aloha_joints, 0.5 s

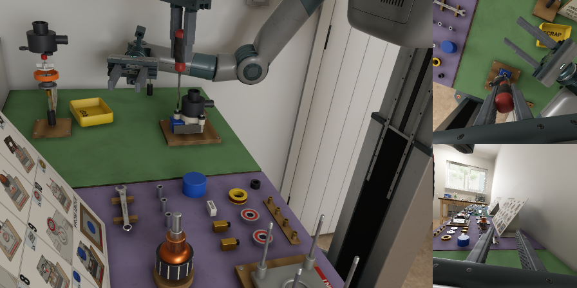R joints 21 13 7 74 99 -86 97, 654 -156 152, 26 97 0, 97 -26 0, 50. L joints 83 -7 -89 85 83 -92 122, 514 -183 218, 0 0 -100, 50 -87 0, 29. Torso joints 870. Base. Camera 734 712 484, -31 -82 -48, -95 30 10
[1.453, -0.119, -1.547, 1.487, 1.450, -1.598, 2.121, 0.23, 0.374, 0.224, 0.124, 1.292, 1.722, -1.492, 1.693, 0.39, 0.870, 0.000, 0.000, 0.000]

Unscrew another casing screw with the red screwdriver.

[1.478, -0.116, -1.580, 1.489, 1.478, -1.567, 0.795, 0.01, 0.374, 0.223, 0.124, 1.286, 1.722, -1.493, 1.687, 0.39, 0.872, 0.000, 0.000, 0.000]
